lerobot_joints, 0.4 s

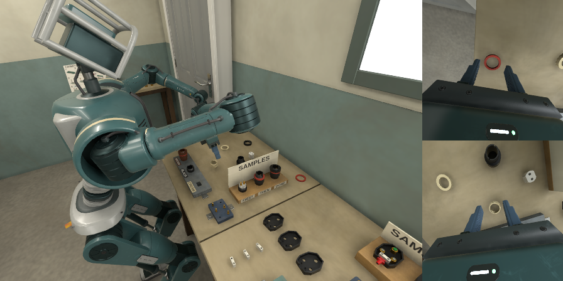R joints 102 15 -111 112 -98 73 -73, 398 -18 81, 22 -3 -97, -15 -99 -1, 45. L joints 100 50 -119 100 -88 68 -135, 463 265 33, 0 0 -100, -5 -100 0, 54. Torso joints 334. Base. Camera 103 -684 598, 33 79 -53, 90 -43 -8
{"right_j1.pos": 102.4, "right_j2.pos": 15.5, "right_j3.pos": -110.8, "right_j4.pos": 112.0, "right_j5.pos": -98.4, "right_j6.pos": 72.5, "right_j7.pos": -73.3, "right_grip.pos": 41, "left_j1.pos": 99.6, "left_j2.pos": 50.3, "left_j3.pos": -119.2, "left_j4.pos": 99.9, "left_j5.pos": -87.5, "left_j6.pos": 67.5, "left_j7.pos": -135.3, "left_grip.pos": 49, "t1.pos": 334.0, "forward.pos": 0.0, "left.pos": 0.0, "turn_left.pos": 0.0}

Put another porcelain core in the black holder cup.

{"right_j1.pos": 96.7, "right_j2.pos": 13.8, "right_j3.pos": -108.7, "right_j4.pos": 85.5, "right_j5.pos": -88.2, "right_j6.pos": 73.8, "right_j7.pos": -85.7, "right_grip.pos": 41, "left_j1.pos": 99.6, "left_j2.pos": 50.2, "left_j3.pos": -119.2, "left_j4.pos": 99.9, "left_j5.pos": -87.5, "left_j6.pos": 67.5, "left_j7.pos": -135.3, "left_grip.pos": 49, "t1.pos": 334.0, "forward.pos": -0.2, "left.pos": 0.0, "turn_left.pos": 0.0}
